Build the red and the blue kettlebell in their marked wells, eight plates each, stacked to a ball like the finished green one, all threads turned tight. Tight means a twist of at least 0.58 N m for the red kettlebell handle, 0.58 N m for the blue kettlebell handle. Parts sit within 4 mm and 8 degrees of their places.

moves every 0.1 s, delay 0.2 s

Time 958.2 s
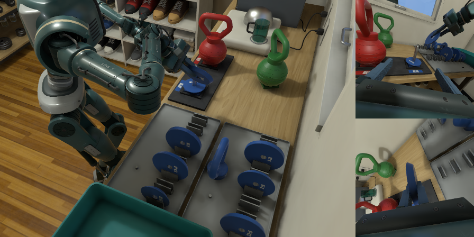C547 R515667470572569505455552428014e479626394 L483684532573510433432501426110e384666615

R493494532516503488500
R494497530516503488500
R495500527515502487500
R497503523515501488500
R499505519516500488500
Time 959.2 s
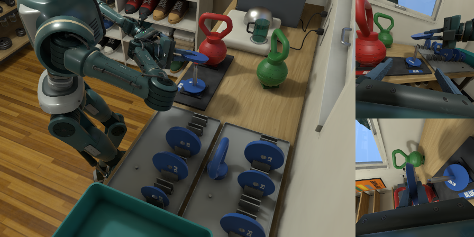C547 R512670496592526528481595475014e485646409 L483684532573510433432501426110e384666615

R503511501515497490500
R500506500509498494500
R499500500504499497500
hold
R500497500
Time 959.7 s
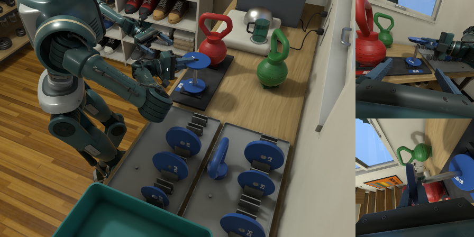C547 R513676496593507536494600498014e482652407 L483684531573510433432501426110e384666615

R500498500
R500504499501500497500
R500512498
R499519499
R500522500
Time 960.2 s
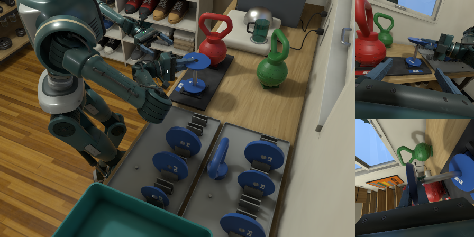C547 R514679496593505536496600499014e481653407 L483684532573510433432501426110e384666615

R499529500e498512507
R500536498
R501533499500500499500
R501527499
R501515499
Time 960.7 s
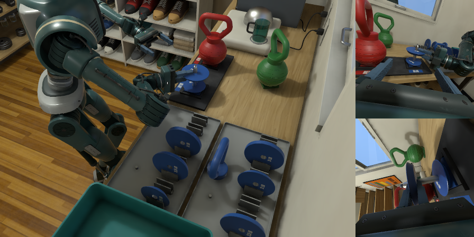C547 R513695496593504537496600499014e479660410 L483684532573510433432501426110e384666615

hold
hold
hold
R501498499501501499520
hold
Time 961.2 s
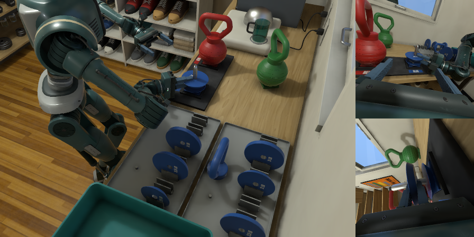C547 R513700496593505537495600498014e478662411 L483684532573510433432501426110e384666615

hold
hold
R496498497
R488498494
R477499491e496503496
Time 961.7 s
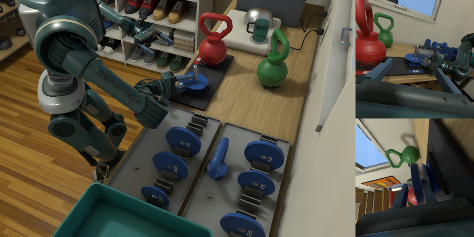C547 R513700496593504537496600499035e478663411 L483684532573510433432501426110e384666615

R466500488500500499500e494506495
R468501486502503501500e491510495
R478501484507508505500e490512496
R491498479511512507500e491508493
R499496471512513509500e491501485
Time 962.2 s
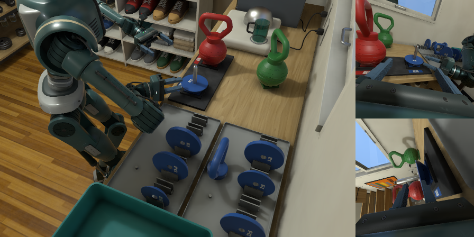C547 R501700490595505532493600504034e474666408 L483683531573510433432501426110e384666615

R505493462512513509500e490493475
R510491455512513508500e489486468
R513488451512513508500e487480464
R515487449512513508500e485475462
R516487449512513508500e484471463
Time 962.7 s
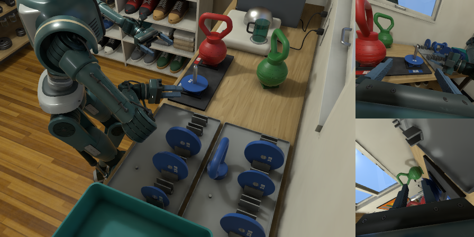C547 R504696469598516511482594529034e468662395 L483684532573510433432501426110e384666615

R516487449512513508500e482468465
R516487450512514508500
R516487451512514508500
R515488451512513508500
R515487451512513508500
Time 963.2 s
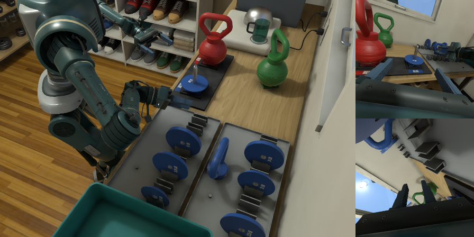C547 R512689442595530492479582554034e458645376 L483684532573510433432501426110e384666615

R514488451512513508500
R514489452512514508500
R514489451512514508500
R513489451512513508500
R512490451512513508500
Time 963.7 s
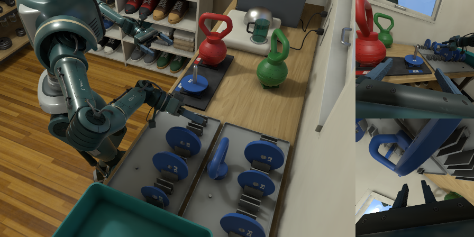C547 R520683416586547478484564575034e442630365 L483684532573510433432501426110e384666615

R511491451512514507500
R511492451512514507500
R511492451512513508500
R510492450512513508500e486496497
R509493450512514507500e490500498
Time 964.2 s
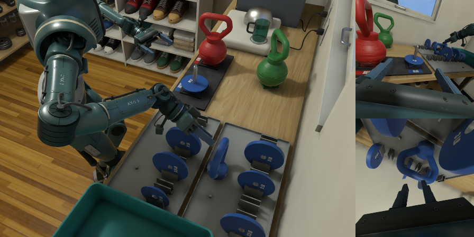C547 R526678390572564471496544590034e430621362 L483684532573510433432501426110e384666615

R508495451513514507500
R508496451513513507500
R508497451513513507500
R508499453513513507500
R508502455513513507500
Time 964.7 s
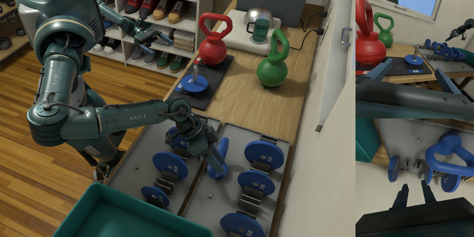C547 R531675364555579472515523596034e428622362 L483684532573510433432501426110e384666615

R508506458513513507500
R508512462513513507500
R509519467512513507500
R508518476509511505500
hold
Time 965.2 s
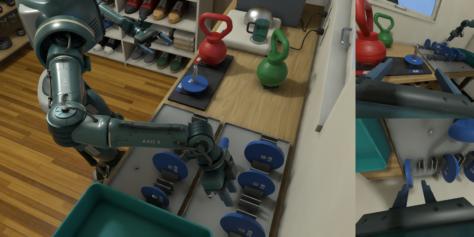C547 R535680342538590482536503593034e440625365 L483684532573510433432501426110e384666615

R500502497501502500500
hold
hold
R505512496
R509524492
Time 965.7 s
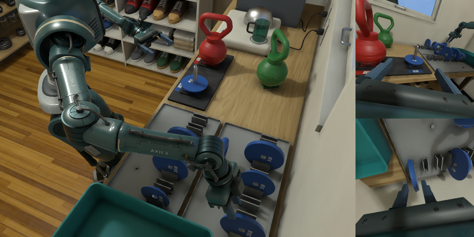C547 R536682340536592484541500591034e443627366 L483684532573510433432501426110e384666615

R511529492
R510527494
R509522496
R507516497
R503509498
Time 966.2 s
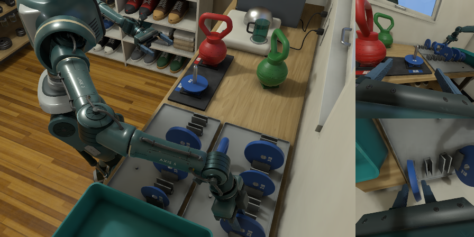C547 R541695336536592484541500591034e452631370 L483684532573510433432501426110e384666615

hold
hold
R500499500500500500466
hold
hold
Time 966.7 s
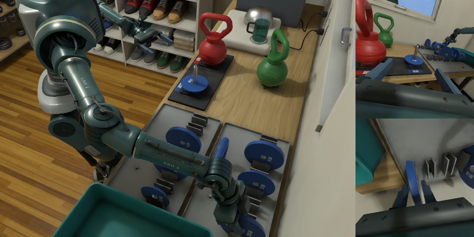C547 R542697336536592484541500591030e453632371 L483684532573510433432501426110e384666615

hold
hold
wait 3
R500490500
R500478500
R501462500
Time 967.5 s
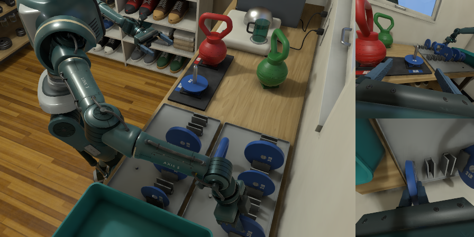C547 R542697336536592484541500591014e453632370 L483684532573510433432501426110e384666615

R499450502499499498500
R500452505494495496500
R501461510488491494500
R501471522486488493500
R500475534486487493500
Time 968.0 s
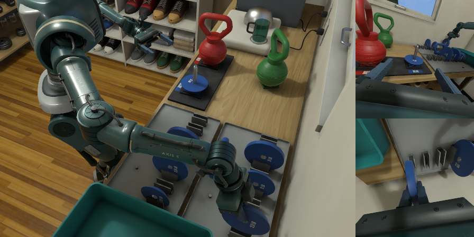C547 R542679337538590480536505593014e447627367 L483684531573510433432501426110e384666615

R498479545486487493500
R497482551486487493500
R496486555486487494500
R496488557486487493500
R495489557486487493500
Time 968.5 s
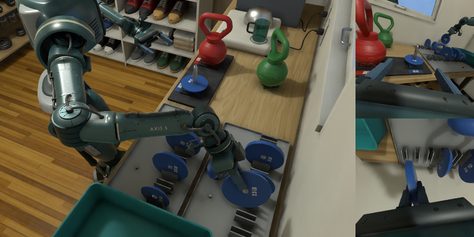C547 R542670358553579469516527595014e437624364 L483684531573510433432501426110e384666615

R493489557487487493500
R493490557487487492500
R492491557486487492500
R491492557486487492500
R490492556486487492500
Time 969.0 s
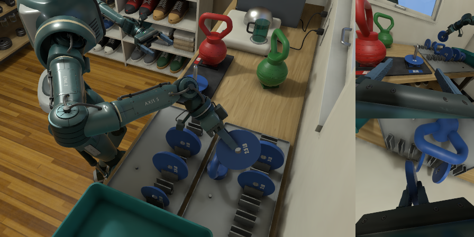C547 R539666387570563466499548588014e439625364 L483684531573510433432501426110e384666615

R489492556486487492500e522507507
R489492556486487491500
R489491556487486491500
R488494556487486492500
R489492555487486491500e531513520
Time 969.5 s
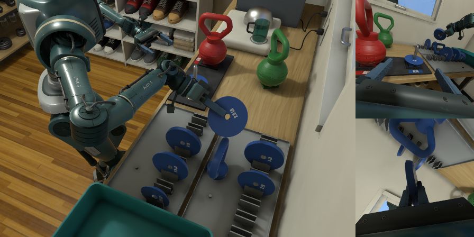C547 R533664417584545471488569571014e451630369 L483684531573510433432501426110e384666615

R488493555487486491500
R488493555487487491500
R487496555487487491500
R487496554488486491500e528516530
R486498553488485491500e525513530
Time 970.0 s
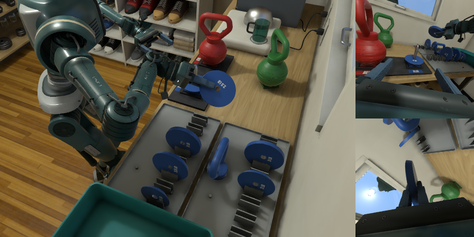C547 R527662446595528485482585550014e467639382 L483684531573510433432501426110e384666615

R486499552488485491500e523512531
R486501551489486491500e521512532
R487503548489486491500e518510530
R487506546489485491500e514509527
R488510542489485492500e510509523
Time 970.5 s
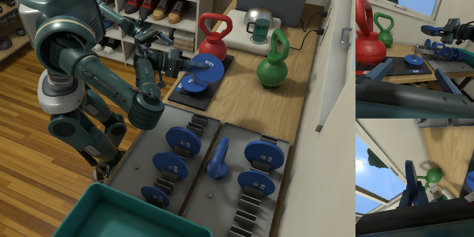C547 R520663474599514506485595526014e479645398 L483684532573510433432501426110e384666615

R489514538490485492500e508506519
R490520532490485492500
R492522526491486492500
R495514515494491494500
R498503505
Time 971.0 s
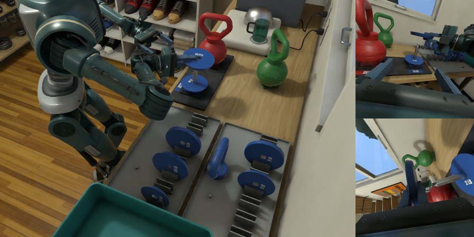C547 R514673494595506532493600502014e483649407 L483684532573510433432501426110e384666615

hold
hold
R499504498
R498511497502501498500
R498516497
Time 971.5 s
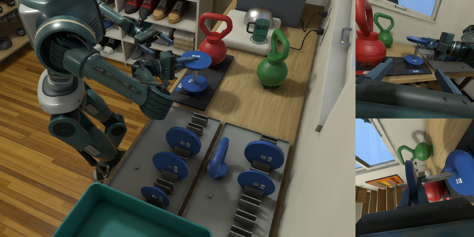C547 R513676497593505536495600498014e483650408 L483684532573510433432501426110e384666615

R499516499e499507504
R500522500
R500529499500500498500
R499531498
R500524498
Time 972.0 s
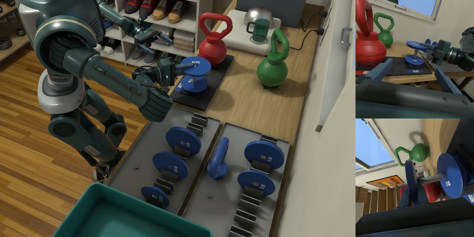C547 R513687496593504536496600499014e481656410 L483684532573510433432501426110e384666615

R500513498
hold
hold
hold
R500499498501501499520
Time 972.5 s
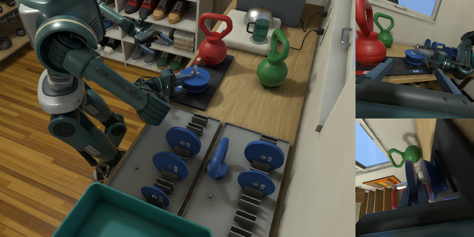C547 R513696496593504537496600499014e480660411 L483684532573510433432501426110e384666615

hold
hold
hold
R495498498e502498501
R486498494
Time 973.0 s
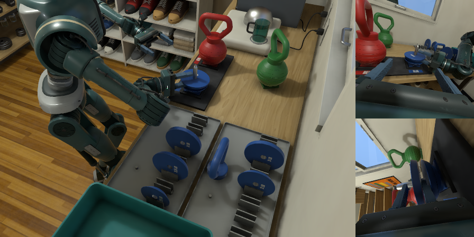C547 R513696496593504536496600500035e480660411 L483684532573510433432501426110e384666615

R473498489500500499500
R459500485
R464501486497499502500
R478503489491499507500e499494489
R494502489486498512500
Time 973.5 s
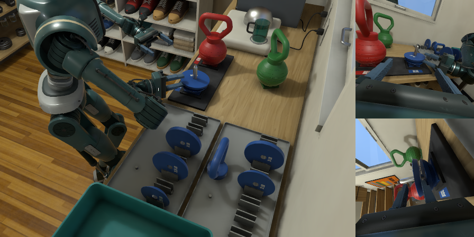C547 R501696491593505537496600498034e477662408 L483683531573510433432501426110e384666615

R505498486484498513500
R512494480484497513500
R517492476484497512500
R519491473485497512500e493457468
R518492470485497512500e489457469
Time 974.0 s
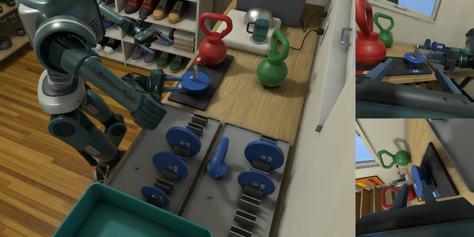C547 R503694482587535535475592471034e477647396 L483684532573510433432501426110e384666615

R516492467485497513500
R513493465484497513500
R510492463484496512500
R506493461485496512500
R502491460485497513500
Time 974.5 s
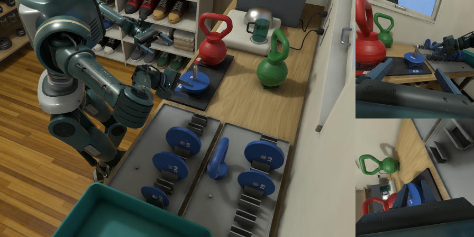C547 R511690464574561526459573445034e467628380 L483684532573510433432501426110e384666615

R498489460485497513500
R493488460484496513500
R488488459484495513500
R484488458485495513500
R481488457486495513500
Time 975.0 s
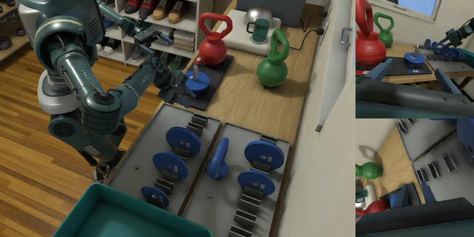C547 R509684443557582511451544425034e450623369 L483684532573510433432501426110e384666615

R478490456485494513500
R476493456485493512500
R479499461484493510500
R485505469483492507500
R492508480485493504500
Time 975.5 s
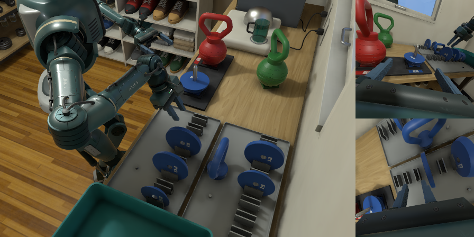C547 R498680421538592494454513412034e434627363 L483684531573510433432501426110e384666615

R496505491
hold
hold
hold
R506513497
R510525495499499499500
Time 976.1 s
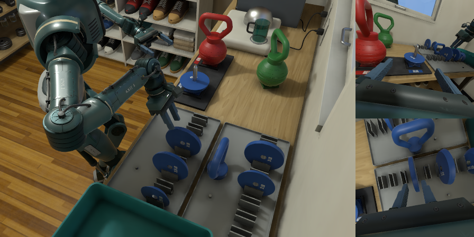C547 R496681416536592484459500409034e434628363 L483684532573510433432501426110e384666615

R511530494
R511527495500500500500
R509522496
R506516497
R503508499
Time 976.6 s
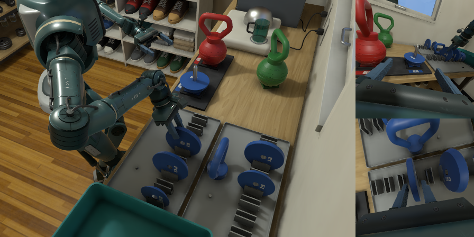C547 R501694413536592484460499409034e438627364 L483684532573510433432501426110e384666615

hold
hold
R500500500500500500466
hold
hold
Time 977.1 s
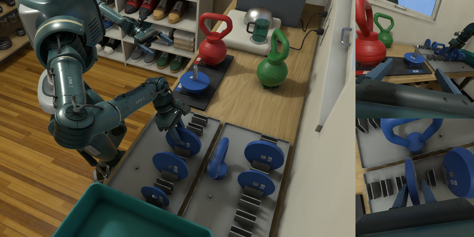C547 R502697413536592484460499409034e439627364 L483684532573510433432501426110e384666615

hold
hold
hold
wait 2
R500489500
R500477500
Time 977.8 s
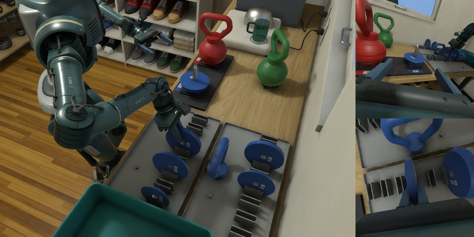C547 R502697413536592484460500409014e438627364 L483684532573510433432501426110e384666615

R501462500
R500452502500500497500
R502459506505502493500
R506472513511505489500
R510483523514506487500
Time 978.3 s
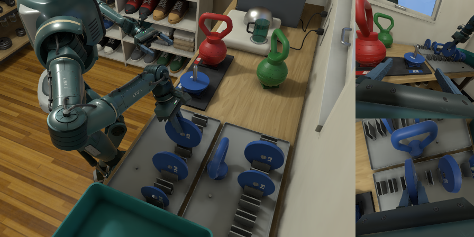C547 R502682414538592487459504409014e434627363 L483684531573510433432501426110e384666615

R514486533514506487500
R517488541514505487500
R518489545515505488500
R518490545515504488500
R517489544515504487500e528490512
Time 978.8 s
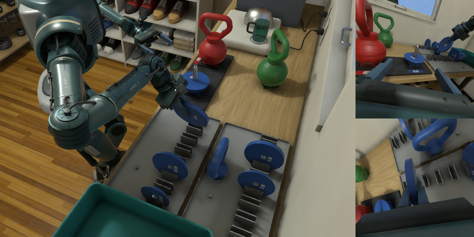C547 R510677431556583505453536419014e440625364 L483684531573510433432501426110e384666615

R516488544516504487500e528489513
R515487544516503487500e530490516
R512487544516503488500
R510486544516503487500
R506487544516503487500
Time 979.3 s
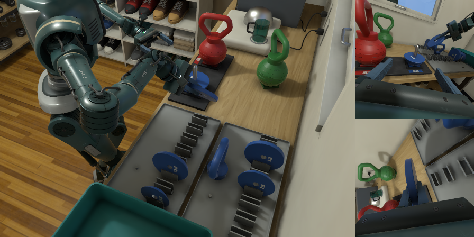C547 R519673454572566521459566437014e456621372 L483684531573510433432501426110e384666615

R502487544516504487500
R498489544516503487500
R495491543517503487500
R492495541517503487500
R489497540517502487500e527526540
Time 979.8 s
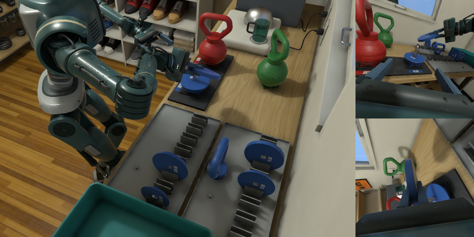C547 R520670477585542532471588462014e474626387 L483684532573510433432501426110e385666615

R488501537516502487500e522531540
R488505531516502487500e515534537
R490510521517502487500e507535529
R493511513516501488500e501531520
R496507506510500492500e499519511
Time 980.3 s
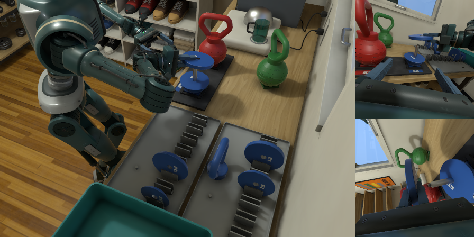C547 R514673495593513536489599491014e485642407 L483684532573510433432501426110e384666615

hold
R499495500501500497500
hold
R500496500
R500497501
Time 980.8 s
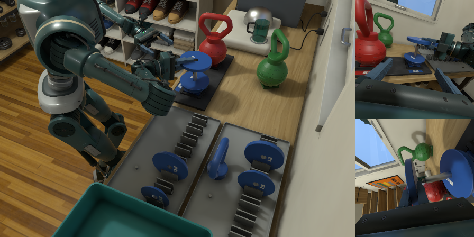C547 R513676496593505536495600499014e484647409 L483684532573510433432501426110e384666615

R500502501500500497500
R500509501500499497500
R500513500
R499513500
R499516500
R499520500e498511507
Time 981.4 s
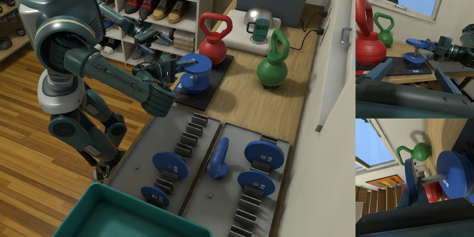C547 R514681496593504537496600499014e484650410 L483684532573510433432501426110e384666615

R499522499e498511507
R500518500e497511506
R500509500e498507504
Re500501502
hold
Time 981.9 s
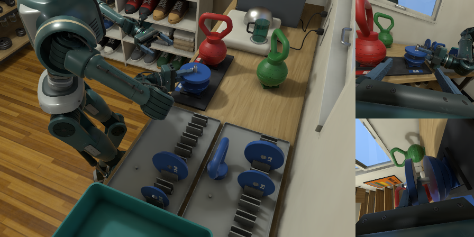C547 R514693496593504537496600499014e483655413 L483684532573510433432501426110e384666615

hold
R500499500500500498520
hold
hold
hold
